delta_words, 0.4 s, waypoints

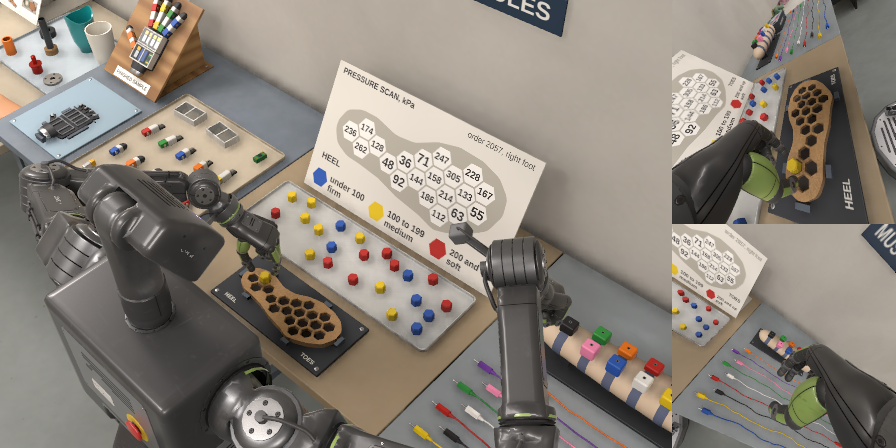R 229 1013 769, -15 98 -11, 70 18 69, 38, tips 15 21 124, 24 73 125, 6 73 125, -10 40 66, -21 39 59. L -208 1317 1170, 0 100 -1, -97 0 23, 19, tips 15 -23 125, 15 -71 126, 7 -43 74, -10 -40 66, -22 -39 59. Base. Camera 1373, -3 71 70, 100 4 0

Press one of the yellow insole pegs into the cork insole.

R left 1 close 1t500500500i500501500m500500500r500500500l500500500 L left 21 down 2 away 7 tipaway 0 open 1t500500500i500500500m500500500r500500500l500500500 B500500500
